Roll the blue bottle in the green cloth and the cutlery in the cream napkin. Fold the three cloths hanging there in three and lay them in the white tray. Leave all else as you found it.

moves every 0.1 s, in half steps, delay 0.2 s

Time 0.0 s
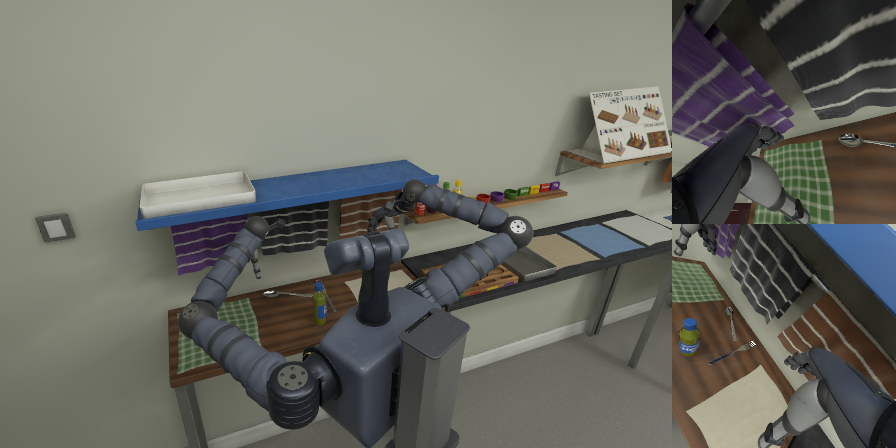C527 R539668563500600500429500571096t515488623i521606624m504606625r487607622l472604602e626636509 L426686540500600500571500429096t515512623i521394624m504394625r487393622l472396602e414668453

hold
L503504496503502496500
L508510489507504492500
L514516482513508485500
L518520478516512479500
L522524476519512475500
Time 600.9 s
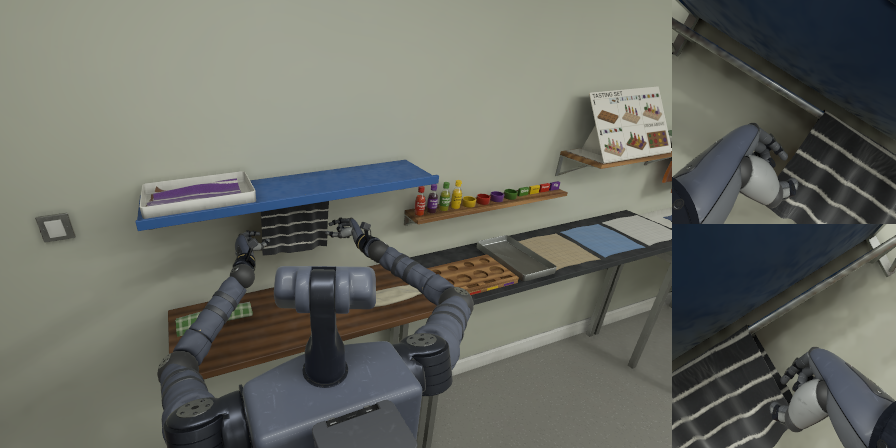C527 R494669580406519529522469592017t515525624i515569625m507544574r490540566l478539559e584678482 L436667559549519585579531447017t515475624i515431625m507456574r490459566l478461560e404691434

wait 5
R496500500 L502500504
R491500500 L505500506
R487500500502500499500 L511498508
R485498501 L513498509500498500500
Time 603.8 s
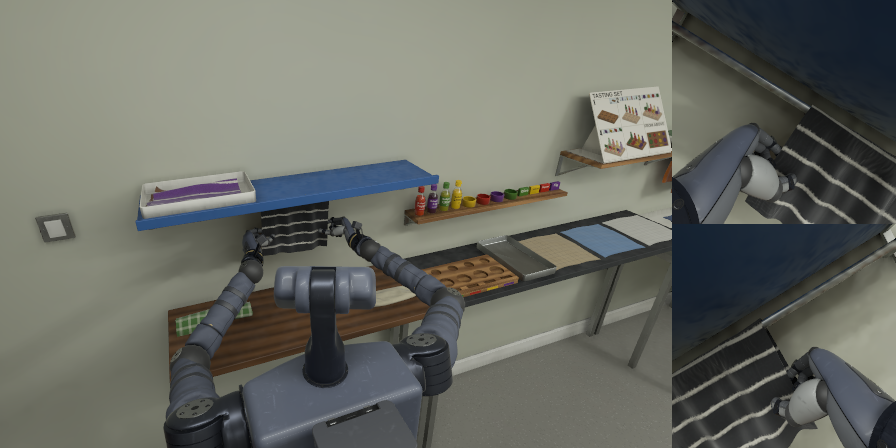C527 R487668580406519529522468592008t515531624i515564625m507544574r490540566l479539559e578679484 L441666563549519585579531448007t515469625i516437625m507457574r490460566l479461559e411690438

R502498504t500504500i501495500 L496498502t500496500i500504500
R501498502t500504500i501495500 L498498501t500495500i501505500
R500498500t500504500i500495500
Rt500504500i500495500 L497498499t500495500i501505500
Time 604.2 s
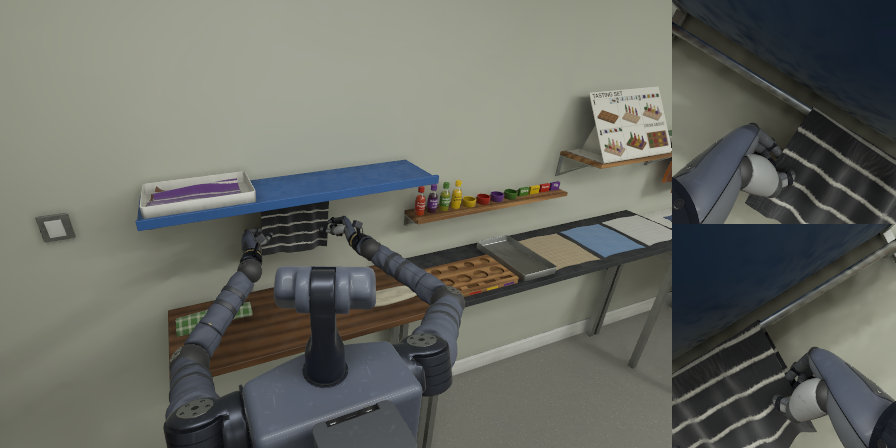C527 R488668581406519529522468592000t515536624i516558625m507544574r490540566l479539559e578678485 L440665563549519585579531448000t515463624i516441625m507456575r490460566l479461559e410689438

R500500500t500504500i501495500 Lt500494500i500505500
Rt500505500i501494499 Li501506499
Rt500507499i501493498 Lt500493499i501507498
Rt500506499i500496499 Lt500495498i501505498
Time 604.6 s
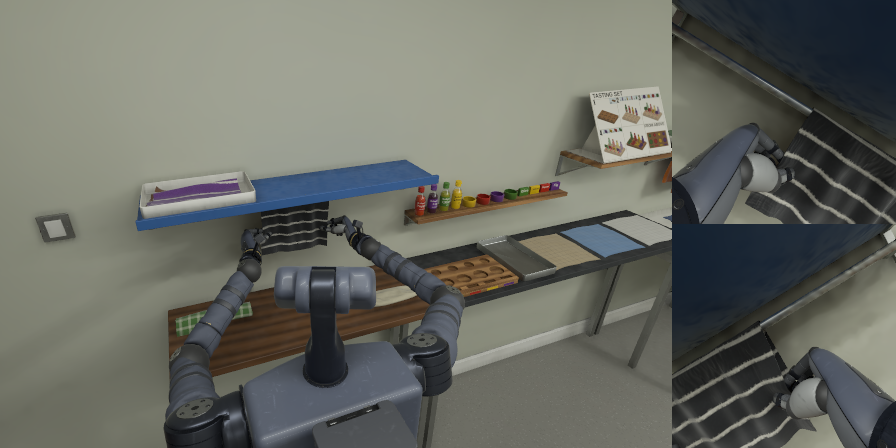C527 R488668581406519529522468592000t515539625i516554626m507544574r490540566l479539559e578678485 L440665563549519585579531448000t515460625i516445626m507456575r490460566l479461559e410689438

Rt500509497i501491497m500500499r500500499l500500499 Lt500491497i501510497m500500498r500500498l500500499
Rt501512496i502487496m500500497r500500497l501500497 Lt501487496i502514496m500500497r500500497l500500497
Lm500500497
R501498497m500500497r500500497 L501500497m500500497r500500497l501500497e493494499
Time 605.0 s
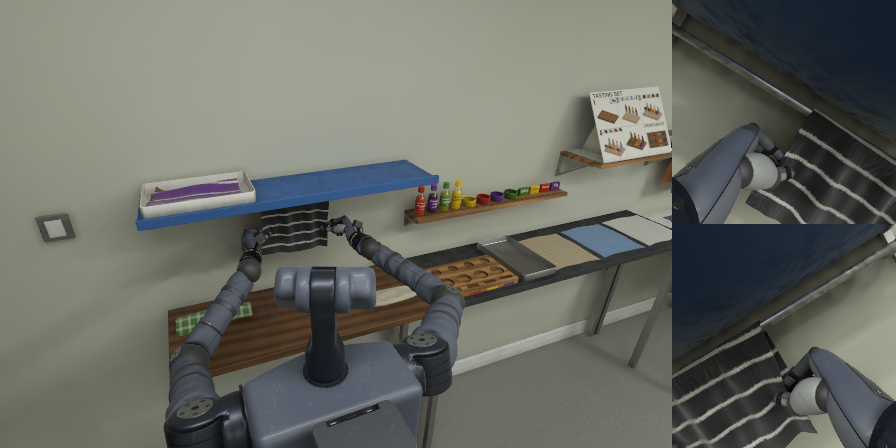C527 R488668581406519529522468592000t515540625i516554626m507544574r490540566l479539559e578678485 L440665563549519585579531448000t515459626i516445626m507456574r490459566l479461559e410689438

R503496492m500500497r500500497l501501497 L505498491m500500497r500500497l501500498
R505492484m500500497 L505494484m500500497l500500498
R509488478m500500497r500500497 L508492476m500500497r499500497l500500498
R512486474m500500497r500500497l500500498 L510490471m500500497l500500498
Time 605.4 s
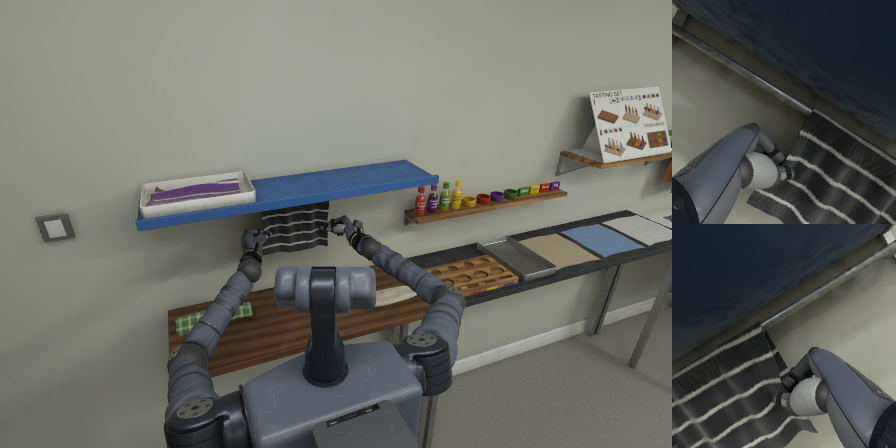C527 R488667581406519529522468592000t515539625i516552626m507544570r490540562l479539556e579678484 L440665562549519585579531448000t515460626i516447626m507456570r491460562l479461556e409689438

R513488471m500500497l500500498e528494489 L510490471500502500500m500500497r500500497l500499498
R511488472498500501500m500500497r500501497l500500498e526492489 L510490471m500500497r500499497l500499498
R511486472m500500497l500501498 L510490471m500500497
R510488475 L510492475m500499498l500499499
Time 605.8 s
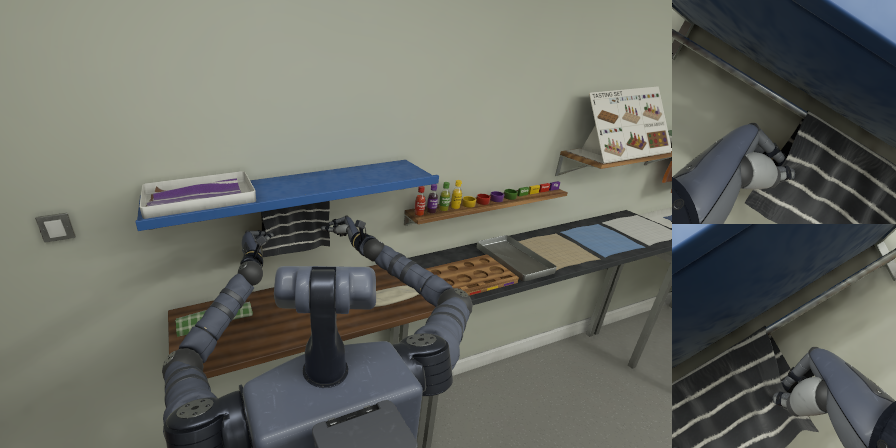C527 R490665575406519529522468592000t515539625i516552626m507544567r490540559l479540553e584679482 L442663557549519585579531448000t515460626i516447626m507456566r490460559l479460553e406691435

R506490481m500501498r499501499 L506494481m500499498r500499499l500499499
R504494489l500501500 L504496489
Rr500502499 Lr500499499
Lr499499499
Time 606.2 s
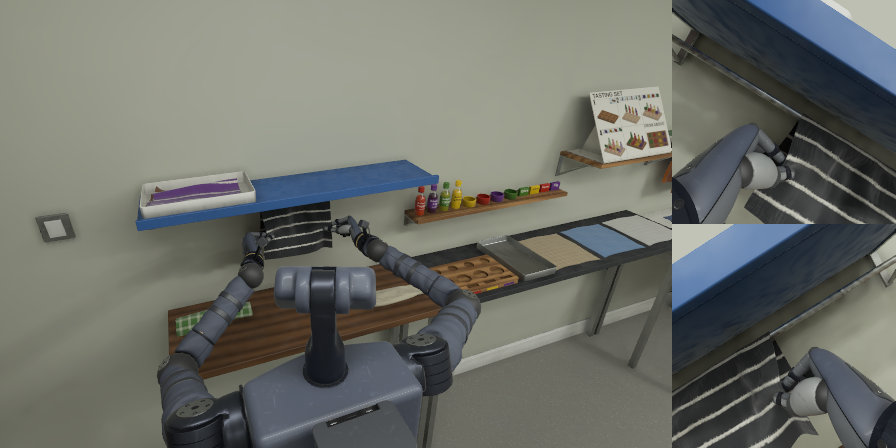C527 R492662570406519529523469592000t515539625i516552626m507544564r490541557l479541551e588678480 L444661551549519585579532447000t515460626i516447626m507455563r490459557l478459552e404692433

L502500499
Lr500499499
hold
hold
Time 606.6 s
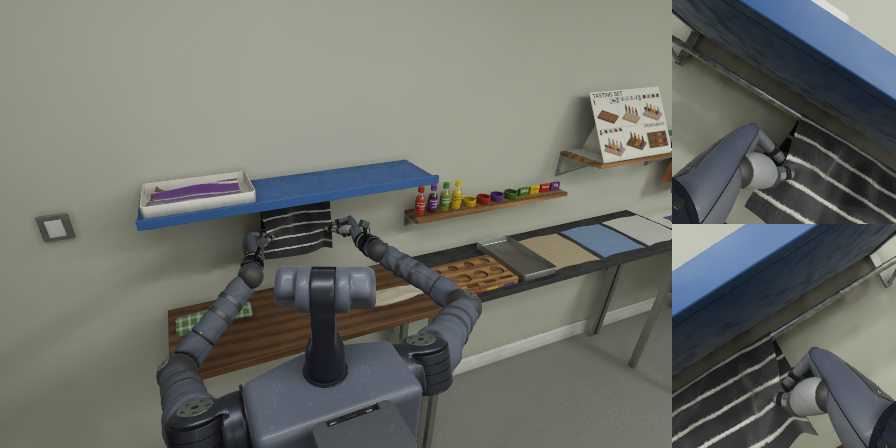C527 R492662570406519529523469592000t515539625i516552626m507545563r490543556l478542551e589678480 L444661551549519585579531447000t515460626i516447626m507455563r490458556l478458551e404692433

hold
hold
hold
hold
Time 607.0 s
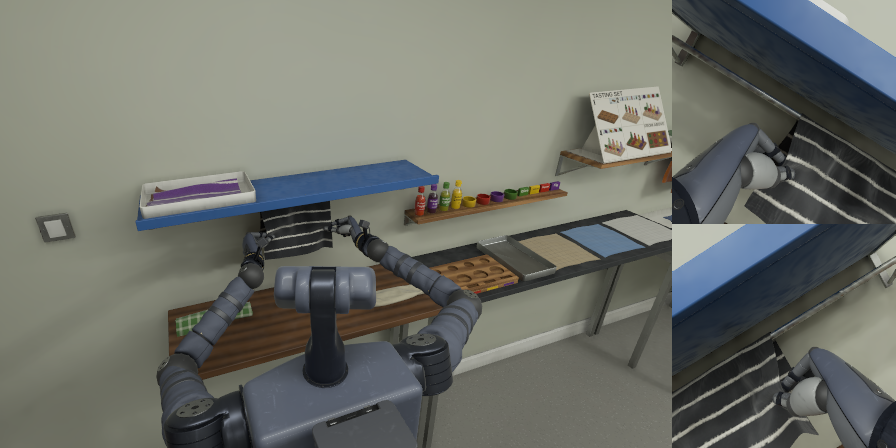C527 R492662570406519529523469592000t515539625i516552626m507545563r490543556l478542551e589678480 L444661551549519585579531447000t515460626i516447626m507455563r490457556l478458551e404693433

hold
hold
hold
hold
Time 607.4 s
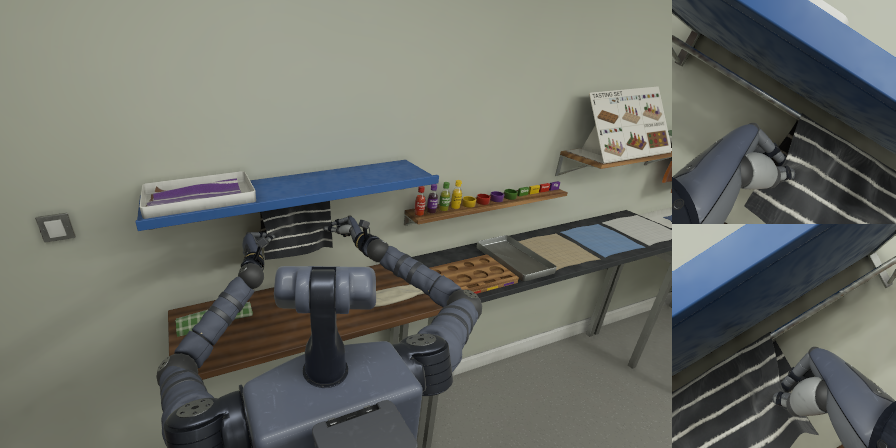C527 R492662570406519529523469592000t515539625i516552626m507545563r490543556l478542551e589678480 L444661551549519585579531447000t515460626i516447626m507455563r490457556l478458551e404693433

hold
R501498497 L499498498
R503496492 L503496492
R507494483 L505494482498500501500
R509490473501498497500 L509492473e483494493
R511488468500498496500 L511490468496502502500e482494491
R512486465498498496500 L512488465496502502500e484496490
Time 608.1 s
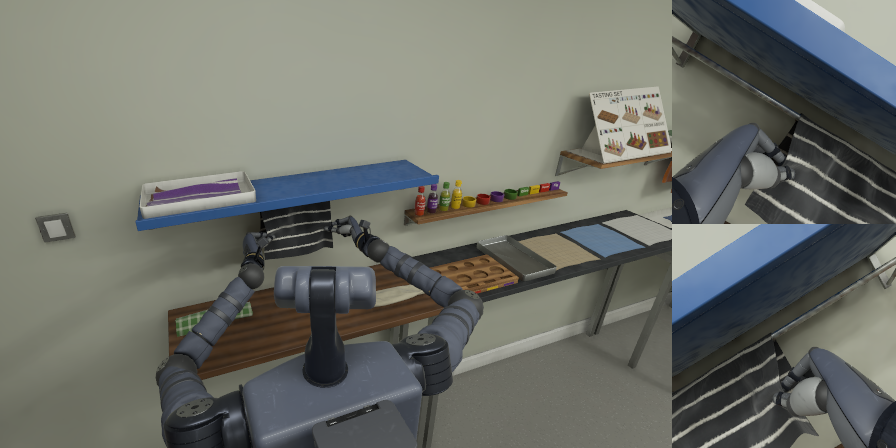C527 R493661568406519529523469592000t515539625i516552626m507545563r490543556l478542551e590678479 L445660549549520585579531447000t515460626i516447626m507455563r490457556l478458551e403693433

R512486465499498498500 L512488465496502502500
R512486465501498497500 L510488466
R513486467500498496500 L510486466496502502500
R511484468498498496500 L511486468
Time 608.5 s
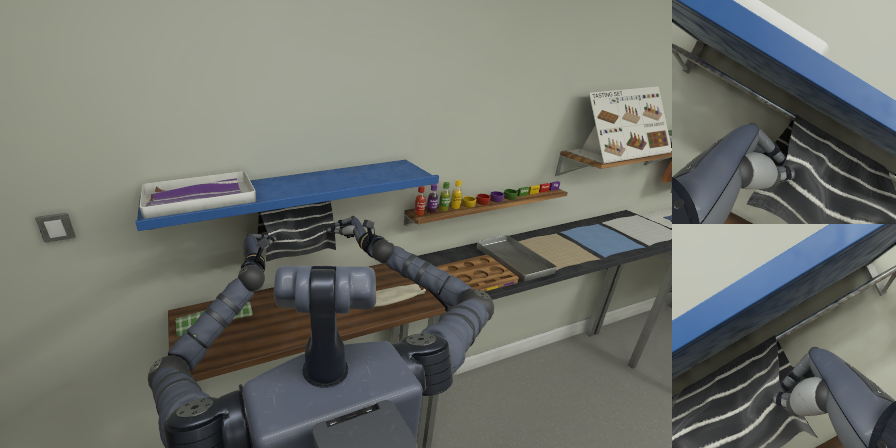C527 R496659561406522528521469593000t515539625i516552626m507545563r490543556l478542551e596675476 L447658542550522584578531446000t515460626i516447626m507455563r490457556l478458551e399692431

R510484466498498496500 L510484466496500502500
R510484466 L510486466496502502500
R510484466501498497500 L511484468e487488495
R511484468500498496500 L509484469498502501500
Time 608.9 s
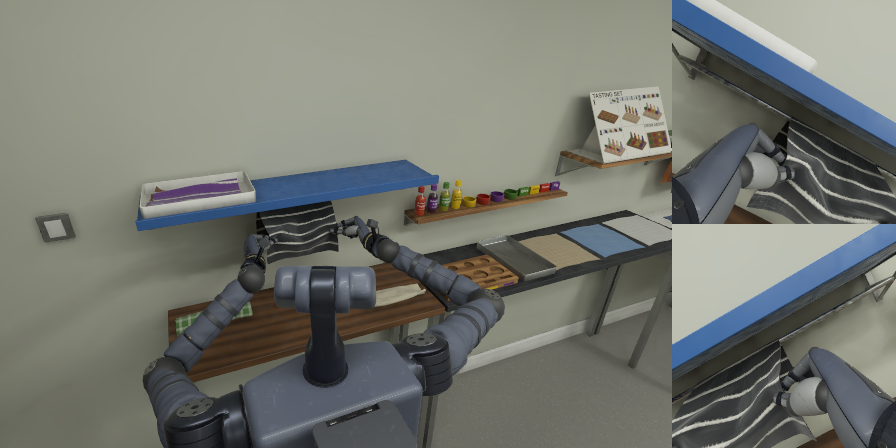C527 R498656554407524527519469593000t515539625i516552626m507545563r490543556l478542551e601672472 L449655534550525583577531444000t515460626i516447626m507455563r490457556l478458551e397691429

R511482468 L508484467496502502500
R510482466499498498500 L510482466
R510482466498498496500 L510482466499500503500
R511482468498498496500 L509482469497500504500
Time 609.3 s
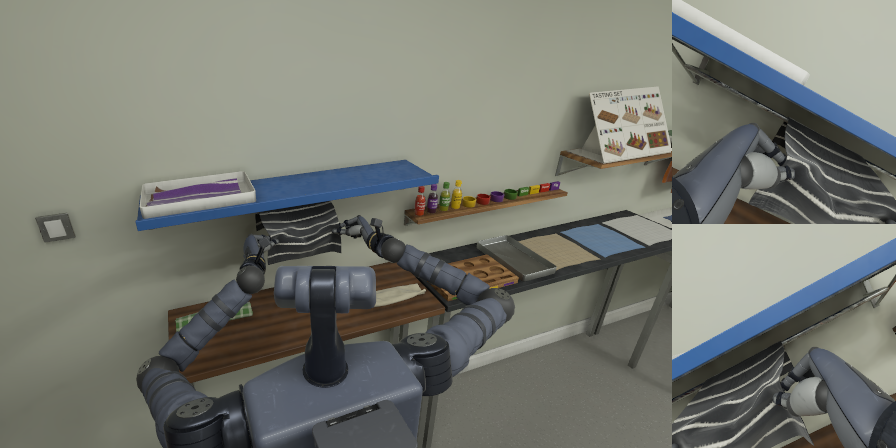C527 R500652546407526526517469593000t515539625i516552626m507545563r490543556l478542551e605669468 L451652527551527582576530443000t515460626i516447626m507455563r490457556l478458551e394689428

R509482469499498498500 L509482469496502502500
R508482467499498498500 L508482467e487484497
R509480469500498496500 L506480468498502501500e488482499
R508478467 L506478468496502502500
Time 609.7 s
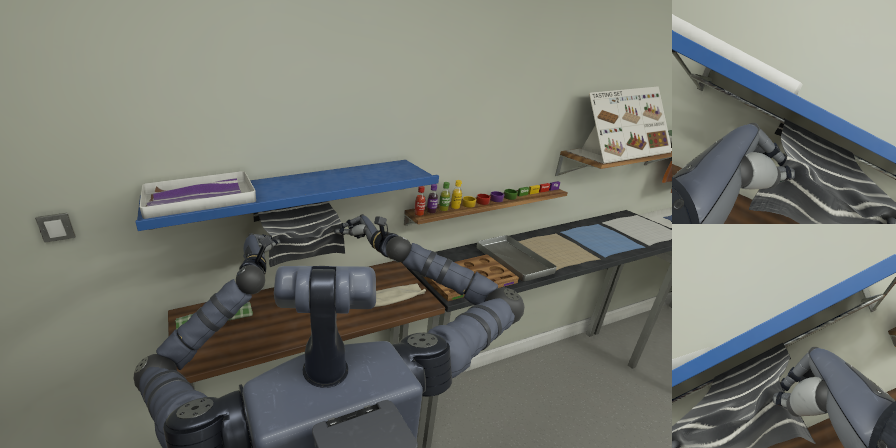C527 R503648539407528525515469594000t515539625i516552626m507545563r490543556l478542551e609666465 L454648520551529581575530442000t515460626i516447626m507455563r490457556l478458551e393688428

R507480470499498498500 L507480470496502502500
R506486477499498498500 L506484477
R504490485 L505490487
R501494493 L504496494
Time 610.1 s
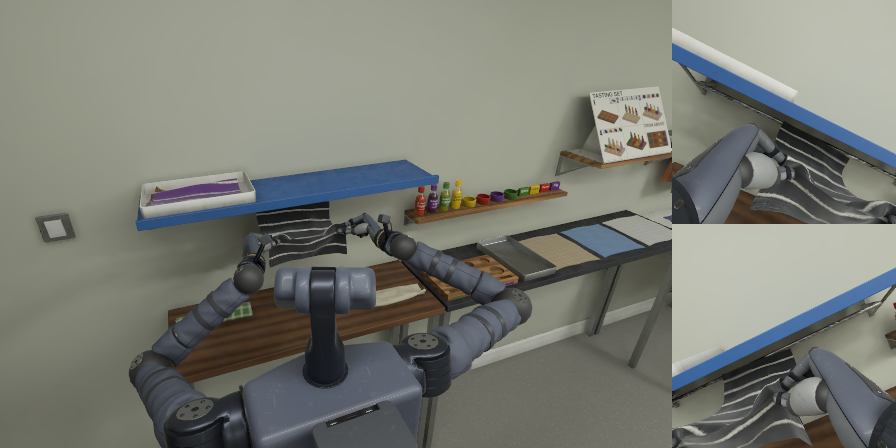C527 R504644532408531524514469594000t515539625i516552626m507545563r490543556l478542551e612663461 L455644513552531580574530440000t515460626i516447626m507455563r490457556l478458551e391684428

hold
hold
hold
hold
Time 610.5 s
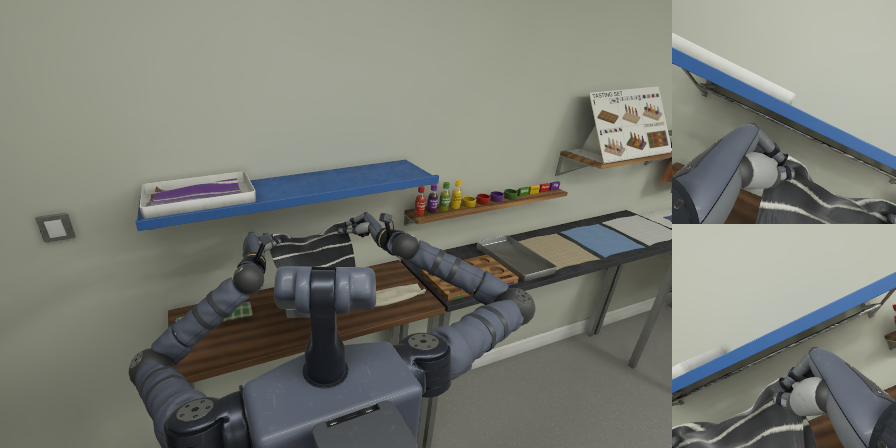C527 R505643530408531523513469594000t515539625i516552626m507545563r490543556l478542551e613663460 L456643511552531580574530440000t515460626i516447626m507455563r490457556l478458551e391683428

hold
hold
hold
hold
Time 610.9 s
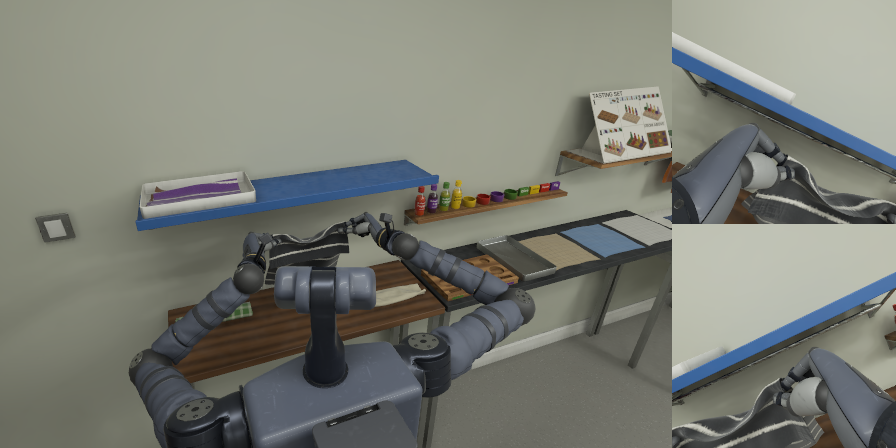C527 R505643530408531523513469594000t515539625i516552626m507545563r490543556l478542551e613663460 L456643511552531580574530440000t515460626i516447626m507455563r490457556l478458551e391683428

hold
hold
hold
hold
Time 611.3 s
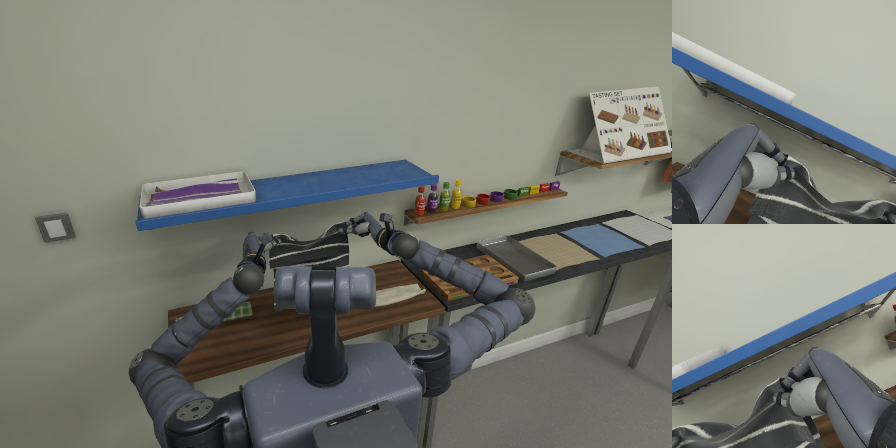C527 R505643530408531523513469594000t515539625i516552626m507545563r490543556l478542551e613663460 L456643511552531580574530440000t515460626i516447626m507455563r490457556l478458551e391683428

hold
hold
hold
hold
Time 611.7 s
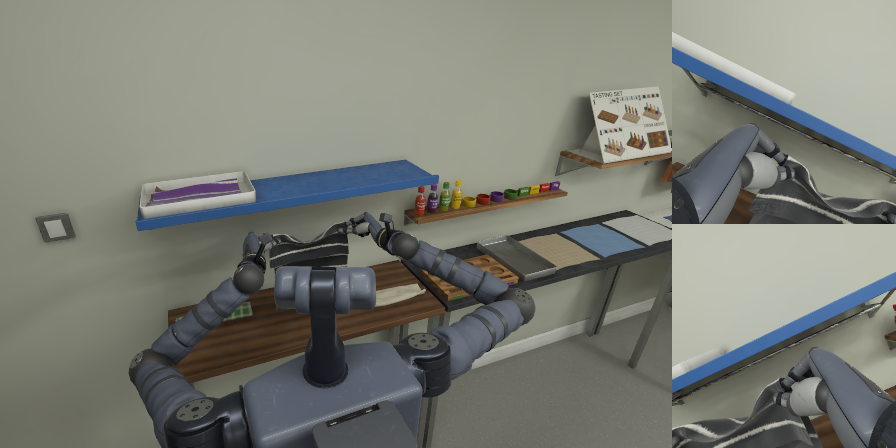C527 R505643530408531523513469594000t515539625i516552626m507545563r490543556l478542551e613663460 L456643511552531580574530440000t515460626i516447626m507455563r490457556l478458551e391683428

hold
hold
hold
hold
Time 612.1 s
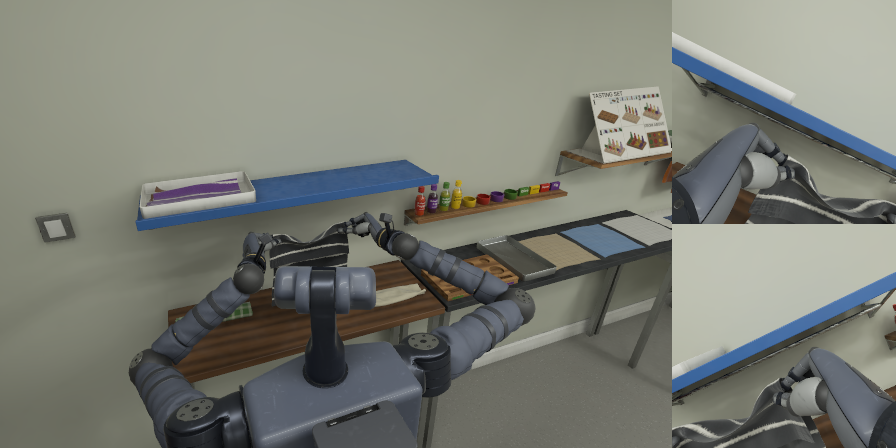C527 R505643530408531523513469594000t515539625i516552626m507545563r490543556l478542551e613663460 L456643511552531580574530440000t515460626i516447626m507455563r490457556l478458551e391683428

hold
hold
hold
hold
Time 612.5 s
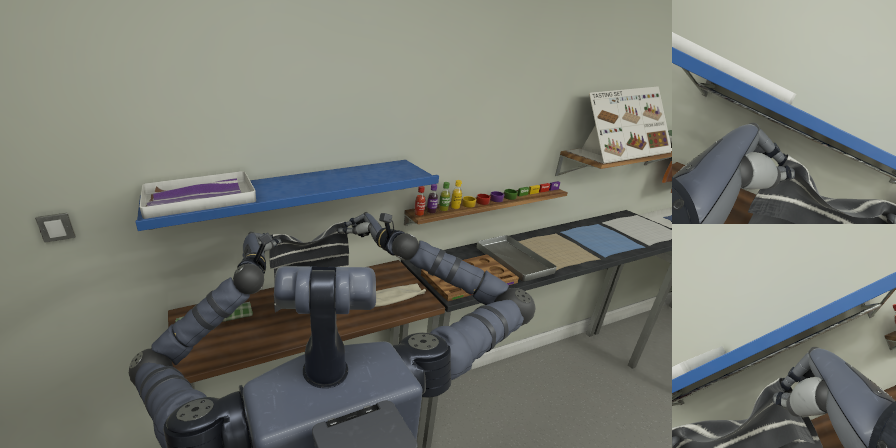C527 R505643530408531523513469594000t515539625i516552626m507545563r490543556l478542551e613663460 L456643511552531580574530440000t515460626i516447626m507455563r490457556l478458551e391683428

hold
hold
hold
hold
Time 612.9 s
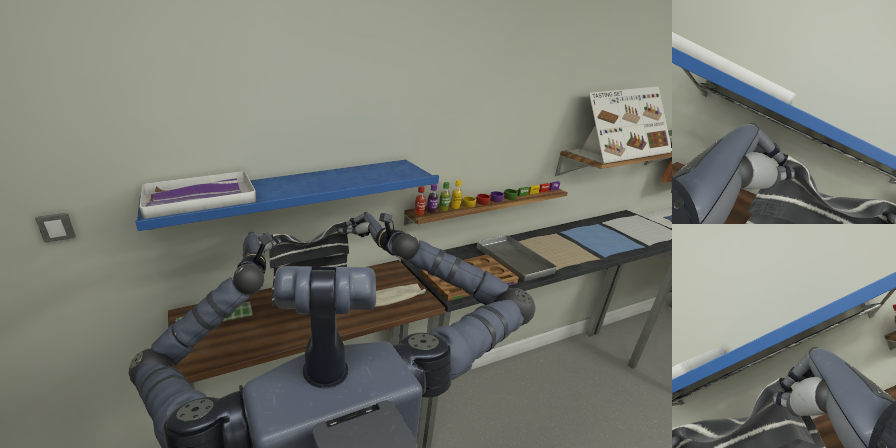C527 R505643530408531523513469594000t515539625i516552626m507545563r490543556l478542551e613663460 L456643511552531580574530440000t515460626i516447626m507455563r490457556l478458551e391683428

hold
hold
hold
hold
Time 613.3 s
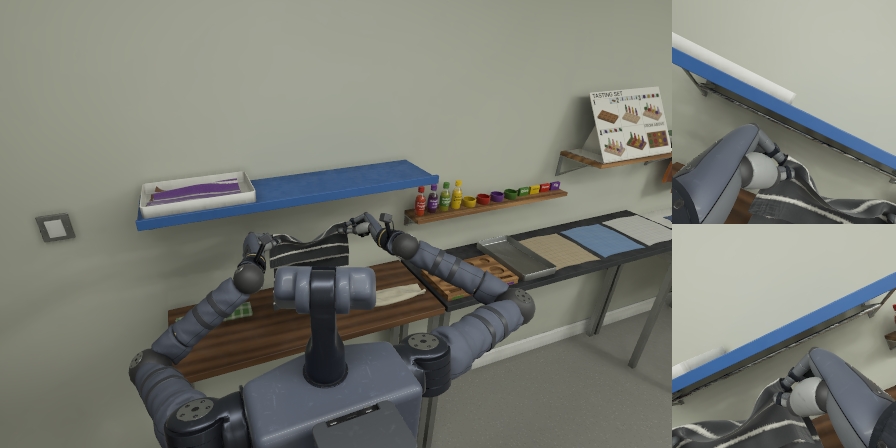C527 R505643530408531523513469594000t515539625i516552626m507545563r490543556l478542551e613663460 L456643511552531580574530440000t515460626i516447626m507455563r490457556l478458551e391683428

hold
hold
hold
hold
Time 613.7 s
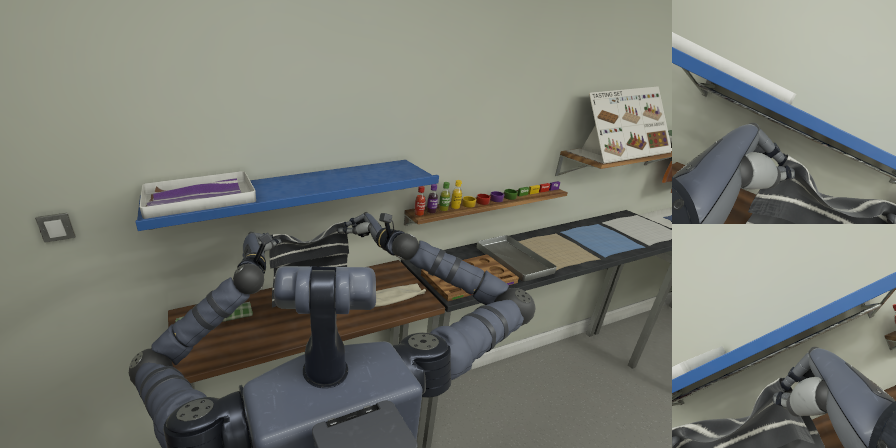C527 R505643530408531523513469594000t515539625i516552626m507545563r490543556l478542551e613663460 L456643511552531580574530440000t515460626i516447626m507455563r490457556l478458551e391683428

hold
hold
hold
hold
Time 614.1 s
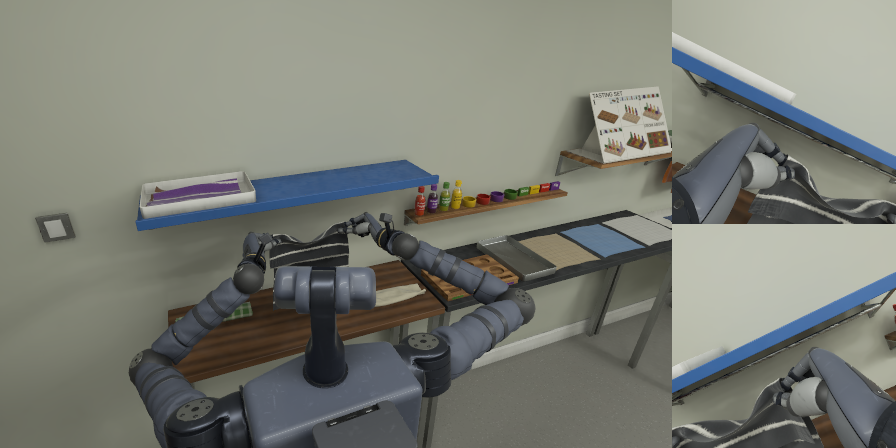C527 R505643530408531523513469594000t515539625i516552626m507545563r490543556l478542551e613663460 L456643511552531580574530440000t515460626i516447626m507455563r490457556l478458551e391683428

hold
hold
hold
hold
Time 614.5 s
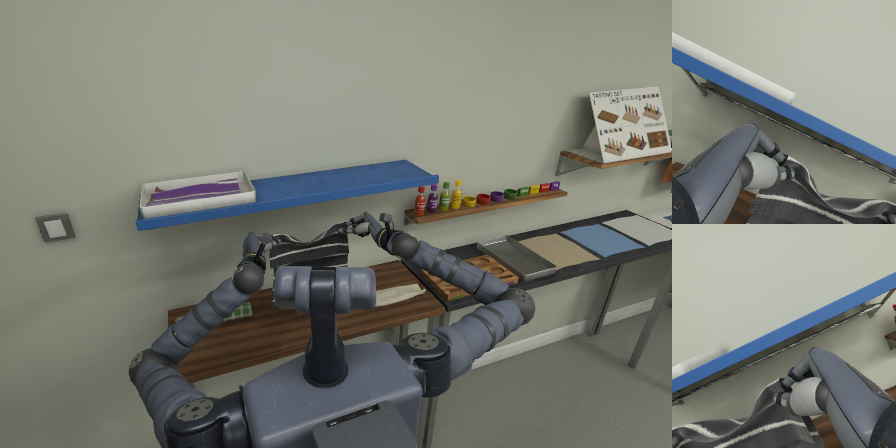C527 R505643530408531523513469594000t515539625i516552626m507545563r490543556l478542551e613663460 L456643511552531580574530440000t515460626i516447626m507455563r490457556l478458551e391683428

hold
hold
hold
hold
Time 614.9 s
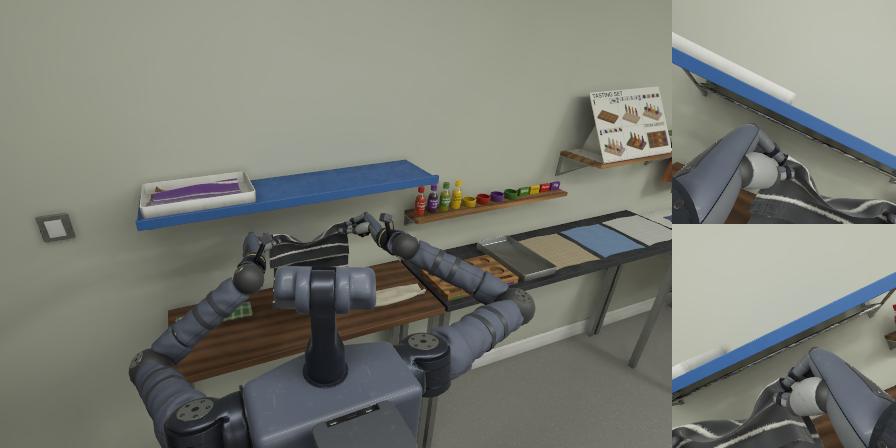C527 R505643530408531523513469594000t515539625i516552626m507545563r490543556l478542551e613663460 L456643511552531580574530440000t515460626i516447626m507455563r490457556l478458551e391683428

R500496500e502490499 L499496498
R500490500e502482499 L499490498
R502482499e502478499 L499480498e497478499
R502472499e500472500 L500472500e498468501
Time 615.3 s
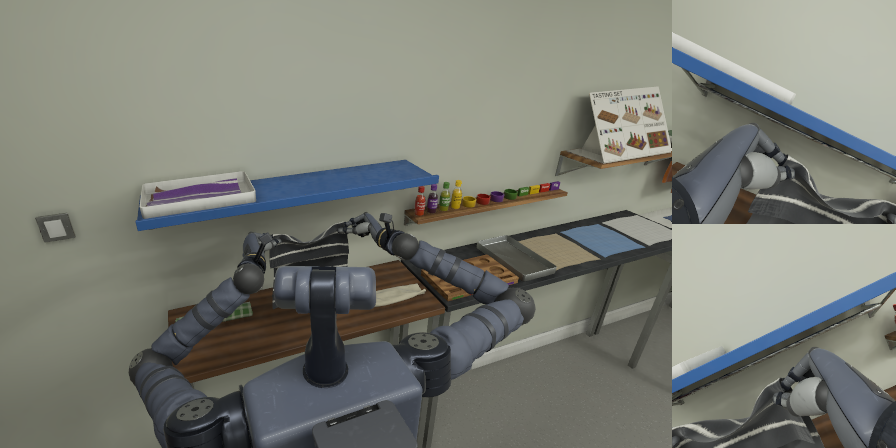C527 R505643530408531523513469594000t515539625i516552626m507545563r490543556l478542551e613662460 L456642511552531580574530440000t515460626i516447626m507455563r490457556l478458551e391683428

R500464500e498466501 L500464500e501464502
R499456498e497464504 L500456500e502460504
R499458498e499464503 L499456498e501460502
R500460500e498462501 L499460498e501460502
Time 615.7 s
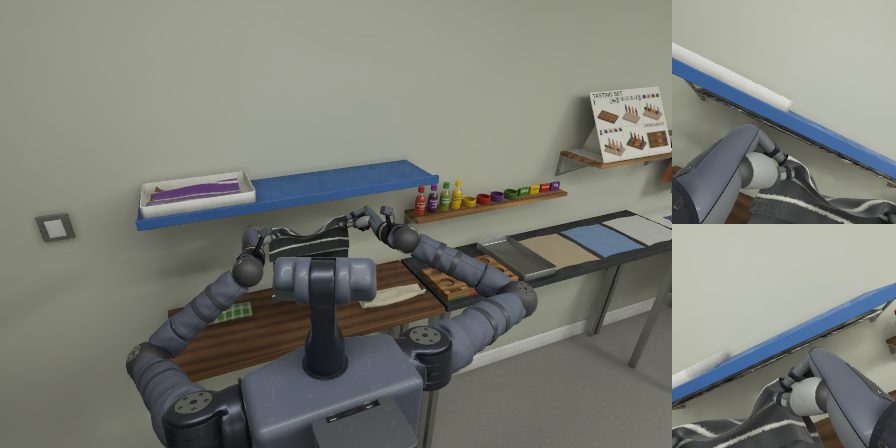C527 R505637530408531523513469594000t515539625i516552626m507545563r490543556l478542551e613656460 L456636511552531580574530440000t515460626i516447626m507455563r490457556l478458551e391677428

R500464500e498464501 L500464500e500464500
R500464500e500464500 L500464500e502464499
R500460500e500460500 L500460500e502460499
R499456498e500456500 L499456498e500456500
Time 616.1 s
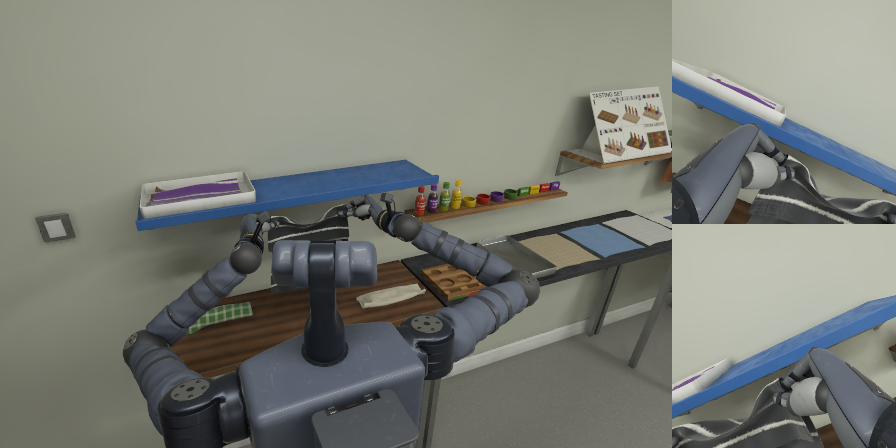C527 R505629530408531523513469594000t515539625i516552626m507545563r490543556l478542551e613648460 L456628511552531580574530440000t515460626i516447626m507455563r490457556l478458551e391668429

R499460498e500458500 L499460498e500460500
R499460498e500462500 L500460500e501460502
R500464500e500464500 L500464500e500462500
R500464500e500464500 L500464500e500464500
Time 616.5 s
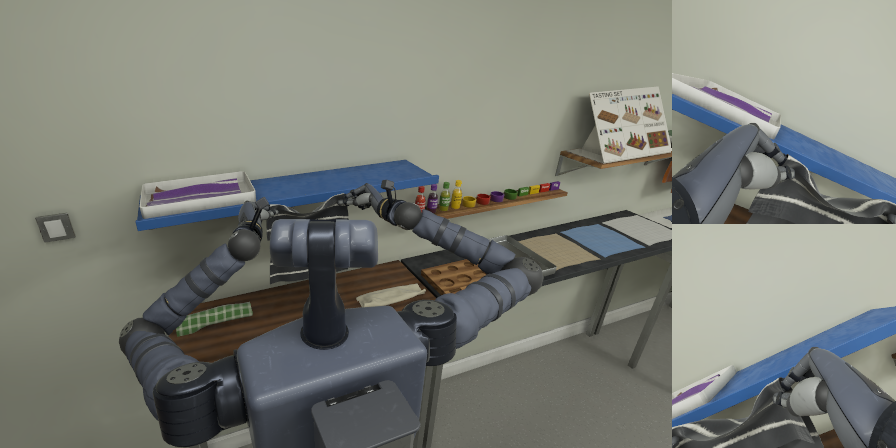C527 R505619530408531523513469594000t515539625i516552626m507545563r490543556l478542551e613639460 L456618511552531580574530440000t515460626i516447626m507455563r490457556l478458551e391659429

R500464500e500464500 L500464500e500464500
R500462500e500464500 L499462498e503462501
R500462500e500462500 L499462498e500462500
R500466500e500464500 L500466500e500466500
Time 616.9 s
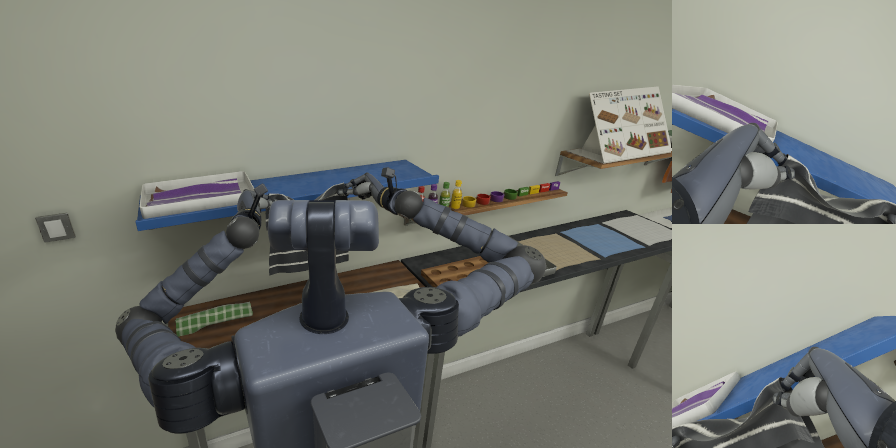C527 R505612530408531523513469594000t515539625i516552626m507545563r490543556l478542551e613631460 L456611511552531580574530440000t515460626i516447626m507455563r490457556l478458551e391651429

R502466499e500466500 L500466500e500466500
R500464500e500464500 L500464500e502464499
R499460498e500460500 L502460499e500460500
R499462498e500460500 L501462497e500462500
